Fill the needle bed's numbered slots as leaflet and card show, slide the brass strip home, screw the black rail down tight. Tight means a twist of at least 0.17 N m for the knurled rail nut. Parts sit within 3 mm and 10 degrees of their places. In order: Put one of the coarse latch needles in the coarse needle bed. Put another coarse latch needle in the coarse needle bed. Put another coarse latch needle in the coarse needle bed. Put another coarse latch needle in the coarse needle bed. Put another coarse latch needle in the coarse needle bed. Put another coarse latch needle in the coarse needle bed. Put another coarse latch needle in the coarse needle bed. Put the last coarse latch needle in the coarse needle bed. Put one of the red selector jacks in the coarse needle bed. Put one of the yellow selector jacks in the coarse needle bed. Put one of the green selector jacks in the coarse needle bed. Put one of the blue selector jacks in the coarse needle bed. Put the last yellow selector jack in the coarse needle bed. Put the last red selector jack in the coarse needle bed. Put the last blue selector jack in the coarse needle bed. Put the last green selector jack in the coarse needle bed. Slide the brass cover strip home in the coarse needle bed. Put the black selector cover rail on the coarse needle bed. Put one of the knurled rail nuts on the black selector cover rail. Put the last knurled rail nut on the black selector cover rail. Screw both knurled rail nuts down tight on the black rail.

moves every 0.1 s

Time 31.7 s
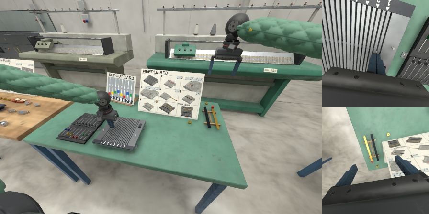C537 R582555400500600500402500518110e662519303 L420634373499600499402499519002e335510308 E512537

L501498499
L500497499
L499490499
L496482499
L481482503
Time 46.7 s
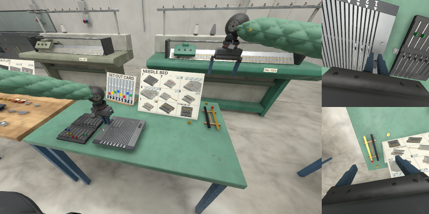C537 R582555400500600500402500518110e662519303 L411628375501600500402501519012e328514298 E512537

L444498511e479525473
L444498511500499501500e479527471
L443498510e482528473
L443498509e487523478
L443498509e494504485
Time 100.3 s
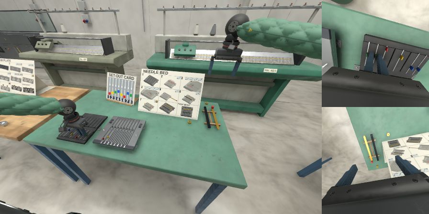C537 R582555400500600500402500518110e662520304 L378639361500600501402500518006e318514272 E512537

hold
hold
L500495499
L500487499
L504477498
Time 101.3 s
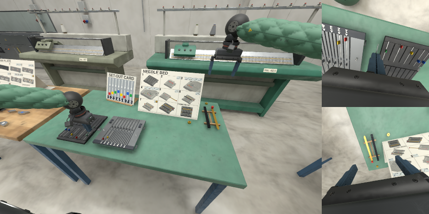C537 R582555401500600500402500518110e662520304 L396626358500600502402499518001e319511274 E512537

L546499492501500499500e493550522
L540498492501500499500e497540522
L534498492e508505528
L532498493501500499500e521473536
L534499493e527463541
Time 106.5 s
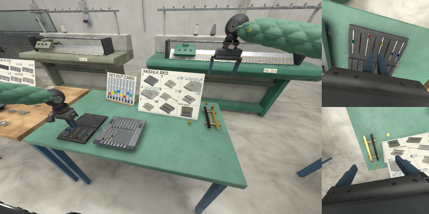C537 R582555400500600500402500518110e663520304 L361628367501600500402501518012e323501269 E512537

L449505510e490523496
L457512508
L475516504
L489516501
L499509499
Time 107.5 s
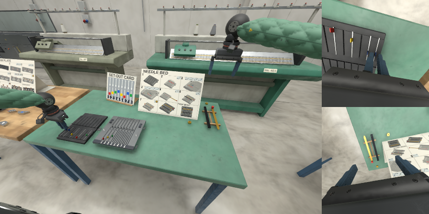C537 R582555400500600500402500518110e662520304 L343635370500600500402500518012e319508268 E512537

L501503499
L501507499
L501508499
L500505499501499501488
hold
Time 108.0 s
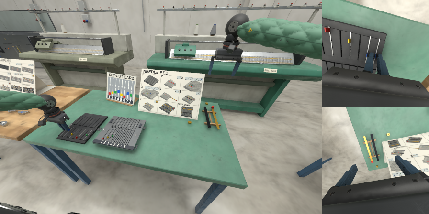C537 R582555400500600500402500518110e663520303 L343639371500600500402500518012e319511269 E512537

L501499498500500500500
hold
L501497499
L501489499
L503480499
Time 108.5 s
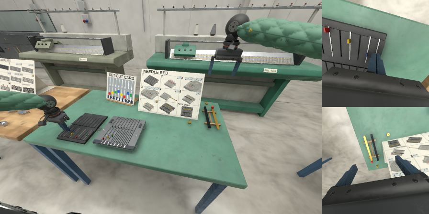C537 R582555400500600500402500518110e663520303 L343638370500600500402500518001e319510268 E512537

L512469497
L524466494
L540475491e504492504
L552488490e502501511
L559497489501500499500e500510515
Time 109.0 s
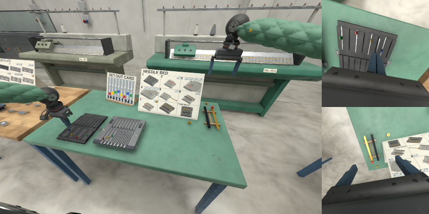C537 R582555400500600500402500518110e662520304 L358626368500600500402499518001e321502268 E512537

L560499489e498515516
L560499488e497520519
L561498488501501500500e497524522
L560498488e497527524
L559498488501500499500e498529526
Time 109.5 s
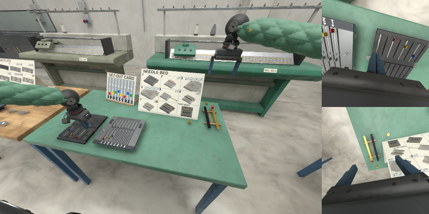C537 R582555400500600500402500518110e662520304 L389626363500600502402499519001e321508276 E512537

L552498489501500499500e497534525
L544499491e500529526
L542499491e509510532
L544498491501500499500e521487540
L546498490
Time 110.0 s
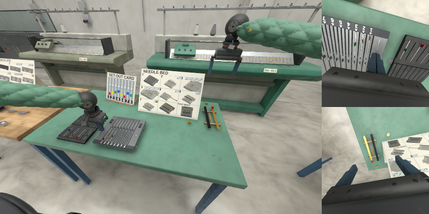C537 R582555400500600500402500518110e662520304 L414626360500600503402499518001e324515289 E512537

L547500491
L546504491
L534508493
L519511495
L506508497
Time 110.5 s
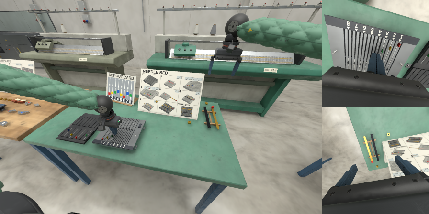C537 R582555400500600500402500518110e661519303 L432630356500600504402499518001e336505308 E512537

L501503498
L500499498
hold
hold
hold
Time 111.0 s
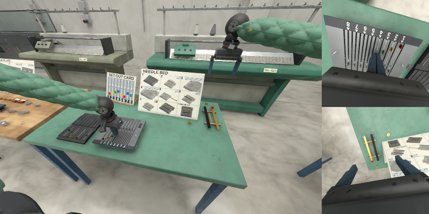C537 R582555400500600500402500518110e662520303 L433631356501600504402500518001e337505309 E512537

L500500499501501500500
L500501500
L500502499
L500501499
L500502499
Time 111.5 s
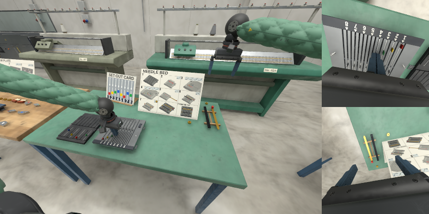C537 R582555400500600500402500518110e662520303 L432632356501600504402500519001e337506309 E512537

L501502499
L501502499497500501500
L501502499496500501500
L501501499497500501500
hold
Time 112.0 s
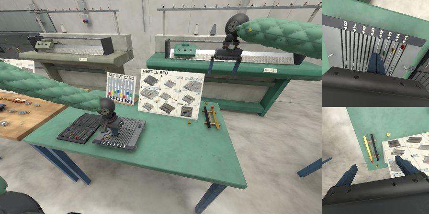C537 R582555400500600500402500518110e662520303 L432634357500600501402500519001e339505312 E512537

hold
hold
hold
hold
L500497498
hold
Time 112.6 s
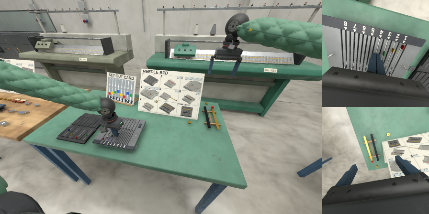C537 R582555400500600500402500518110e662519303 L432634356500600500402500519001e339505312 E512537

L500498499
hold
hold
L501498498500500500511
hold
L500498499
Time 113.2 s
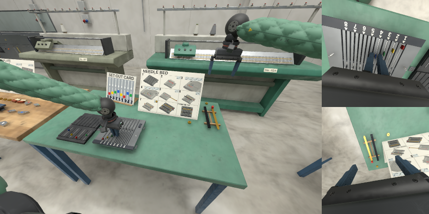C537 R582555400500600500402500518110e662519303 L432634356500600500402500519012e339505312 E512537

hold
L500494499
L500486499
L489482499
L470486500
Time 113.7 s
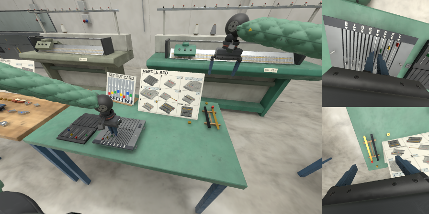C537 R582555400500600500402500518110e661519303 L429629356500600500402500519012e336505307 E512537

L458491501
L455495502
L458498502
L460499502e481519471
L462498501e495490480
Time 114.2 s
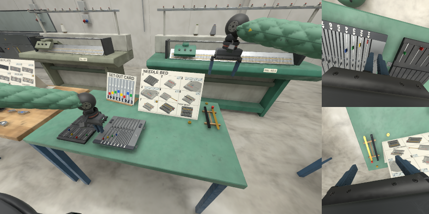C537 R582555400500600500402500518110e662520304 L408628358501600500402501519012e321518285 E512537

L462498501e509462490
L461497501e516450495
L453497502500499501500e510465489
L442497503e502480481
L435499503e498489479
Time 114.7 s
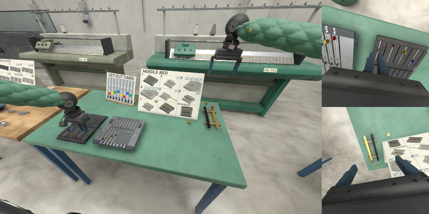C537 R582555400500600500402500518110e662520304 L382628359500600500402500518012e324498275 E512537

L436500502e497494483
L445505502e496502490
L456512502e495510498
L474516501
L490515500
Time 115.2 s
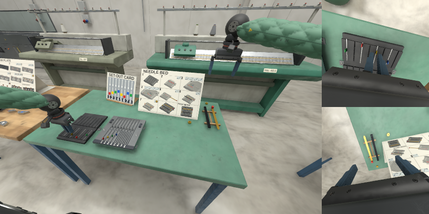C537 R582555401500600500402500518110e662520304 L360633361500600500402500518012e324497268 E512537

L498510499
hold
L501498498
hold
hold
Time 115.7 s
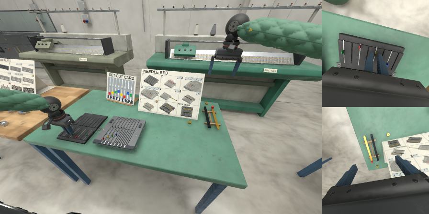C537 R582555400500600500402500518110e662520304 L359635360500600500402500518012e323498269 E512537

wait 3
L501498499
hold
hold
L501503499500499500500
L500507498
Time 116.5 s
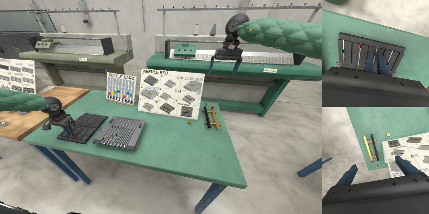C537 R582555400500600500402500518110e662520304 L359636361500600500402500518012e323499270 E512537

L500508498
L500506499500500500488
L501502499
hold
hold
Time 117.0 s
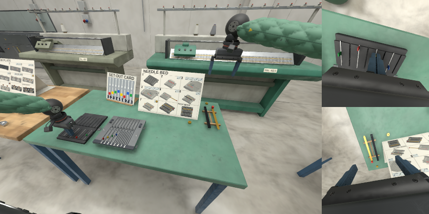C537 R582555400500600500402500518110e662520304 L360639360500600500402500518001e323501271 E512537

L501496499
L501489499
L503480498
L512470497
L524467494e506486499
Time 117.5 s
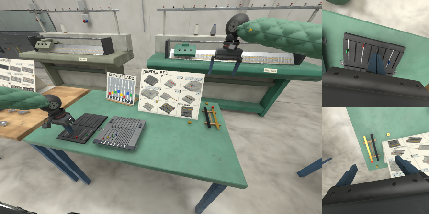C537 R582555400500600500402500518110e663520303 L363631360500600500402500518001e324497268 E512537

L540474492501500500500e505492506
L553488490e502503515
L558497490e500513523
L558499490501501499500e499517524
L560499488e499519527
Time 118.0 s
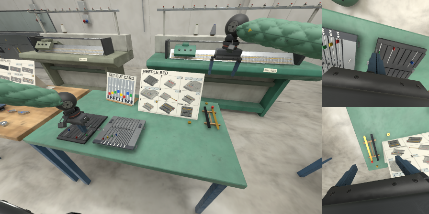C537 R582555401500600500402500518110e662520304 L390626356500600502402500518001e326495274 E512537

L558499488e501520531
L557498488501500499500e503521534
L552498490e501526533
L550498491502500499500e507519536
L549499491
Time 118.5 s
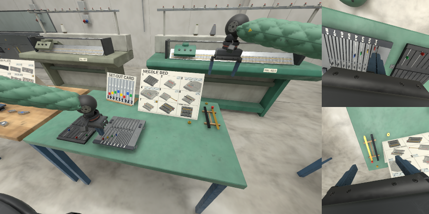C537 R582555400500600500402500518110e662520304 L417626352500600504402500518001e327504288 E512537

L549500490
L548503490
L541507492e530498547
L525510495e517507532
L509510497501501499500
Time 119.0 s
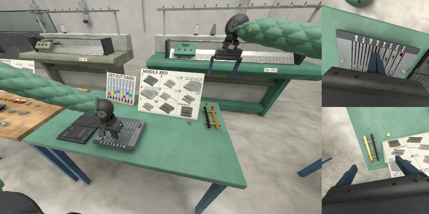C537 R582555400500600500402500518110e661519303 L436630348500600504402500518001e338501308 E512537

L501506498
hold
hold
hold
L501500499499500500500
